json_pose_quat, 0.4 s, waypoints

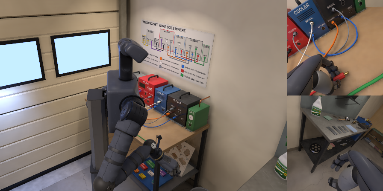R 289 -201 984, 16 11 -98, 86 -50 9, 23, tips 15 28 124, 24 66 126, 6 66 125, -10 41 66, -22 39 60. L 116 555 835, 11 -13 -98, -88 -48 -4, 10, tips 15 -34 124, 23 -59 125, 6 -59 124, -10 -40 59, -21 -39 54. Base. Camera -27 -1143 1938, 13 89 -44, 99 -14 3
{"right": {"position": [0.289, -0.201, 0.984], "rotation": [0.006, -0.861, -0.499, -0.095], "gripper": 0.023, "thumb": [0.015, 0.028, 0.124], "index": [0.024, 0.066, 0.126], "middle": [0.006, 0.066, 0.125], "ring": [-0.010, 0.041, 0.066], "little": [-0.022, 0.039, 0.060]}, "left": {"position": [0.116, 0.555, 0.835], "rotation": [0.029, 0.857, -0.508, 0.084], "gripper": 0.010, "thumb": [0.015, -0.034, 0.124], "index": [0.023, -0.059, 0.125], "middle": [0.006, -0.059, 0.124], "ring": [-0.010, -0.040, 0.059], "little": [-0.021, -0.039, 0.054]}, "base": [0.000, 0.000, 0.000]}

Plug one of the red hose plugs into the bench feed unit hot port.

{"right": {"position": [0.289, -0.200, 0.984], "index": [0.024, 0.065, 0.126], "middle": [0.007, 0.066, 0.125], "ring": [-0.010, 0.041, 0.065], "little": [-0.021, 0.039, 0.060]}, "left": {"position": [0.136, 0.552, 0.886], "rotation": [0.033, 0.869, -0.487, 0.083], "gripper": 0.000, "thumb": [0.017, -0.047, 0.120], "index": [0.022, -0.052, 0.123], "middle": [0.005, -0.054, 0.123], "ring": [-0.010, -0.042, 0.056], "little": [-0.021, -0.041, 0.051]}}
